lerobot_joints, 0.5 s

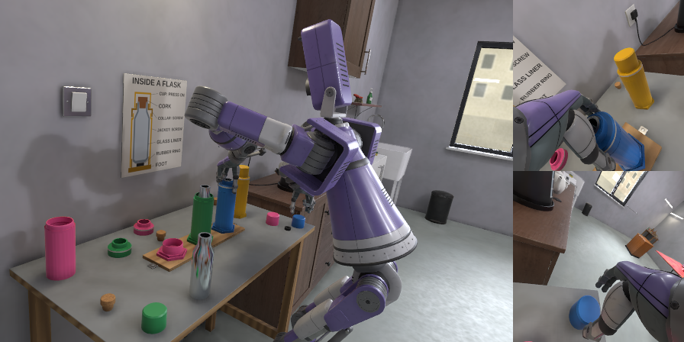R joints 119 46 -131 140 -98 94 36, 235 -245 75, -1 0 -100, -50 -87 0, 70, tips 15 4 125, 24 89 126, 6 89 126, -10 40 66. L joints 138 37 -121 131 52 -57 87, 436 42 188, -1 0 -100, -92 39 1, 79, tips 15 0 125, 24 -93 126, 6 -94 125, -10 -40 65. Torso joints 432. Base. Camera -246 1052 571, 47 -85 -24, -85 -51 13
{"right_j1.pos": 118.7, "right_j2.pos": 45.9, "right_j3.pos": -131.4, "right_j4.pos": 140.3, "right_j5.pos": -97.6, "right_j6.pos": 93.8, "right_j7.pos": 35.9, "right_grip.pos": 73, "right_thumb_x.pos": 14.6, "right_thumb_y.pos": 4.1, "right_thumb_z.pos": 124.6, "right_index_x.pos": 23.8, "right_index_y.pos": 89.1, "right_index_z.pos": 125.8, "right_middle_x.pos": 6.2, "right_middle_y.pos": 88.7, "right_middle_z.pos": 125.5, "right_ring_x.pos": -9.8, "right_ring_y.pos": 40.5, "right_ring_z.pos": 66.1, "left_j1.pos": 137.7, "left_j2.pos": 36.6, "left_j3.pos": -120.7, "left_j4.pos": 131.5, "left_j5.pos": 51.7, "left_j6.pos": -57.0, "left_j7.pos": 87.1, "left_grip.pos": 82, "left_thumb_x.pos": 14.5, "left_thumb_y.pos": 0.4, "left_thumb_z.pos": 124.6, "left_index_x.pos": 24.1, "left_index_y.pos": -93.4, "left_index_z.pos": 125.5, "left_middle_x.pos": 6.3, "left_middle_y.pos": -93.9, "left_middle_z.pos": 125.5, "left_ring_x.pos": -9.5, "left_ring_y.pos": -40.0, "left_ring_z.pos": 64.8, "t1.pos": 432.1, "forward.pos": 0.0, "left.pos": 0.0, "turn_left.pos": 0.0}

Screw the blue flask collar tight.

{"right_j1.pos": 118.8, "right_j2.pos": 45.9, "right_j3.pos": -131.3, "right_j4.pos": 140.4, "right_j5.pos": -97.5, "right_j6.pos": 93.8, "right_j7.pos": 36.0, "right_grip.pos": 73, "right_thumb_x.pos": 14.7, "right_thumb_y.pos": 4.2, "right_thumb_z.pos": 124.6, "right_index_x.pos": 23.8, "right_index_y.pos": 89.3, "right_index_z.pos": 125.8, "right_middle_x.pos": 6.1, "right_middle_y.pos": 88.9, "right_middle_z.pos": 125.6, "right_ring_x.pos": -9.7, "right_ring_y.pos": 40.4, "right_ring_z.pos": 65.8, "left_j1.pos": 131.5, "left_j2.pos": 16.7, "left_j3.pos": -111.3, "left_j4.pos": 119.7, "left_j5.pos": 72.4, "left_j6.pos": -97.0, "left_j7.pos": 142.7, "left_grip.pos": 82, "left_thumb_x.pos": 14.7, "left_thumb_y.pos": 0.0, "left_thumb_z.pos": 124.6, "left_index_x.pos": 24.1, "left_index_y.pos": -93.6, "left_index_z.pos": 125.5, "left_middle_x.pos": 6.3, "left_middle_y.pos": -94.1, "left_middle_z.pos": 125.5, "left_ring_x.pos": -9.5, "left_ring_y.pos": -40.4, "left_ring_z.pos": 65.4, "t1.pos": 431.8, "forward.pos": 0.0, "left.pos": 0.0, "turn_left.pos": 0.0}
